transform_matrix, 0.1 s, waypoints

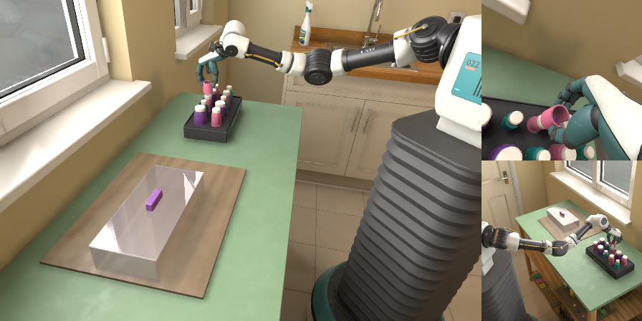R 456 -734 164, -1 0 -100, 47 -89 0, 31, tips 15 22 124, 24 69 125, 6 68 125, -10 43 56, -22 42 51. Base. Camera 962 380 616, -43 -71 -55, -87 49 5
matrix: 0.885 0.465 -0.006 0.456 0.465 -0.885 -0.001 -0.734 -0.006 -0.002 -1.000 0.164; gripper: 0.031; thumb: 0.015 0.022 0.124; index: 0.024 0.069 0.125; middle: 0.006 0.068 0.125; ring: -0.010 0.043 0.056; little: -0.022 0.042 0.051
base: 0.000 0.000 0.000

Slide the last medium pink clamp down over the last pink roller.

matrix: 0.882 0.472 -0.008 0.456 0.472 -0.882 -0.002 -0.734 -0.008 -0.002 -1.000 0.158; gripper: 0.017; thumb: 0.017 0.034 0.122; index: 0.024 0.063 0.124; middle: 0.006 0.064 0.124; little: -0.021 0.041 0.051
base: 0.000 -0.001 0.000
